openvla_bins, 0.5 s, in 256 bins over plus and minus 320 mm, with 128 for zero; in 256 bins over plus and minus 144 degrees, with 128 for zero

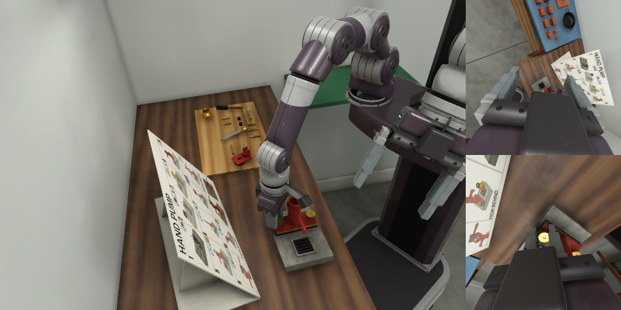R 112 171 936, 9 75 66, 52 -59 61, 23. L 243 58 532, -35 86 38, -89 -44 16, 94. Base. Camera 815, -8 -75 -66

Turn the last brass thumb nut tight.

129 127 129 129 139 137 0 128 128 128 128 128 128 255 128 128 128
